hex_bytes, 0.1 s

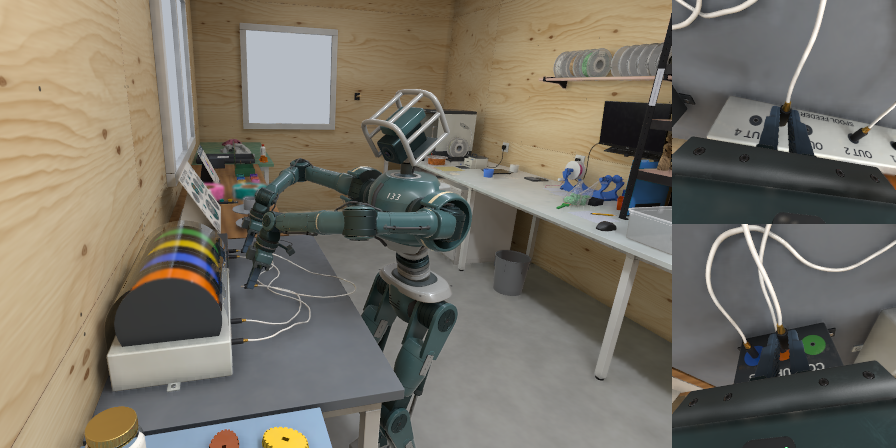R -318 579 1432, -36 93 -9, 25 0 -97, 13. L -243 578 1148, -36 93 -10, 25 -1 -97, 13. Base. Camera 664, 1 31 95, 100 -3 0

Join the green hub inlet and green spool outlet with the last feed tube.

7EF878851800800800FF07F378584E800800800FF1800800800
